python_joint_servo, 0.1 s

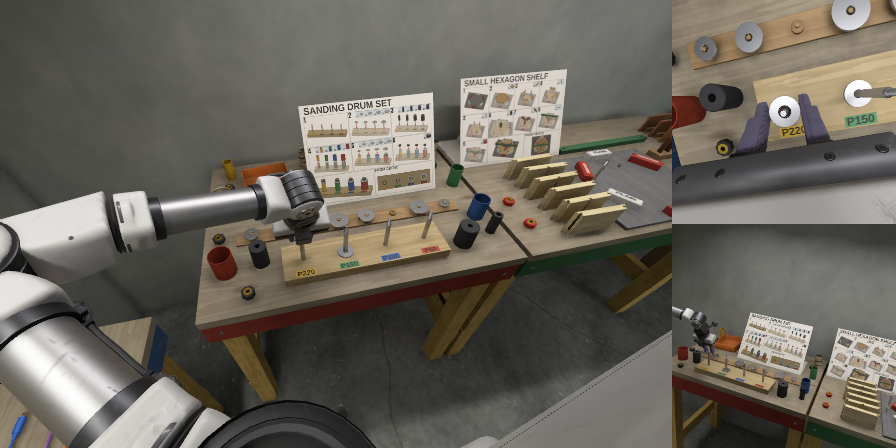R joints -44 105 97 127 108 70 -79, 700 -142 120, 43 -7 -90, -17 -98 -1, 33. Torso joints 676. Base. Head -24 46. Camera 244 -32 629, 64 -28 -71, -40 -92 0
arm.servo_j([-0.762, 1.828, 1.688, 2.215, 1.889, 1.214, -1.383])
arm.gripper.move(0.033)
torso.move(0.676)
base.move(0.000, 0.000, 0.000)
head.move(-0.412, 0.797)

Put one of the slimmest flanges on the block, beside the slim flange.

arm.servo_j([-0.740, 1.779, 1.765, 2.207, 1.979, 1.192, -1.414])
arm.gripper.move(0.000)
